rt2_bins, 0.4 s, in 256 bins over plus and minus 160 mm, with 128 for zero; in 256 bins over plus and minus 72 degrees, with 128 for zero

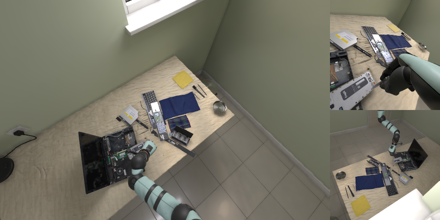R 397 9 877, 9 20 -98, 35 -92 -16, 0, tips 15 38 124, 21 54 125, 5 51 124, -12 43 55, -28 40 51. Base. Camera 246 -34 1777, 30 -22 -93, -59 -81 0

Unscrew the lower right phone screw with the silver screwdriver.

0 126 127 128 128 128 128 255 128 128 128 128 128 128 128 128 128 128 128 128 128 128 128 128 128 128
